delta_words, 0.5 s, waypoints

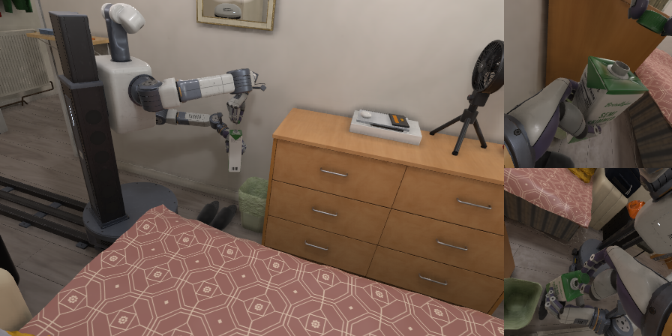R -37 560 1448, 0 100 0, -60 0 -80, 20, tips 15 27 125, 24 62 126, 6 61 125, -10 43 56, -22 42 51. L -39 736 1453, 9 55 -83, -99 -2 -12, 62, tips 14 -6 124, 21 -82 125, 4 -83 126, -12 -84 122, -27 -79 109. Base. Camera 1242, 3 50 87, 100 -7 0

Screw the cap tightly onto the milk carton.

R left 3 down 30 away 3 ccw 4 close 15t502516496i498491497m500494498r500500500l501499501 L right 0 close 15t500471496i500516498m500508499r500505500l500500500 B500500500
